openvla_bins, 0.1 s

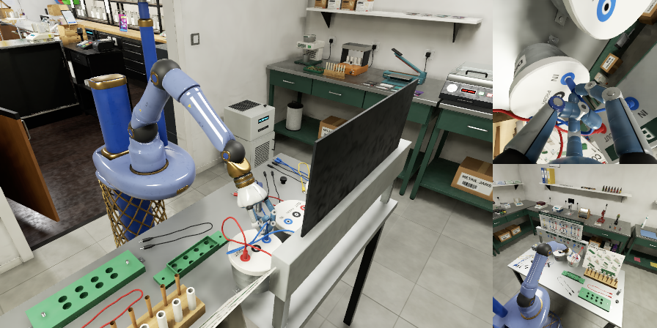R 57 198 920, 39 92 9, 59 -17 -79, 16, tips 0 28 102, 8 4 143, -9 3 143. Base. Camera 794, 2 -86 -51

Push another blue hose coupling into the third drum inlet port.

128 129 130 128 128 128 2 128 128 128 128 128 128 128 128 128 128 128 128
